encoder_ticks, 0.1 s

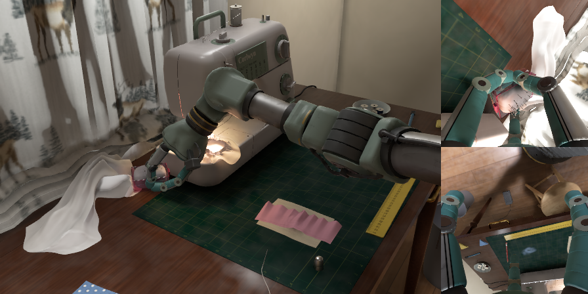R joints 101 26 -86 109 -117 117 134, 441 -81 977, 0 0 -100, 0 100 0, 142, tips 0 -82 147, 71 41 147, -71 41 147. L joints 68 7 57 44 77 83 60, 606 611 823, 1 64 -77, -53 65 54, 36, tips 0 4 146, 5 -5 147, -58 -33 147. Torso joints 290. Camera -212 590 1348, 86 -12 -49, -16 -99 -3
3200,2349,1072,3286,716,3383,3571,142,0,-82,147,71,41,147,-71,41,147,2823,2133,2694,2550,2930,2987,2728,36,0,4,146,5,-5,147,-58,-33,147,290

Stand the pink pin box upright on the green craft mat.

3201,2349,1072,3286,716,3384,3571,142,0,-82,147,71,41,147,-71,41,147,2808,2147,2634,2547,2973,3021,2723,21,0,-7,140,-10,6,136,-43,-25,148,289
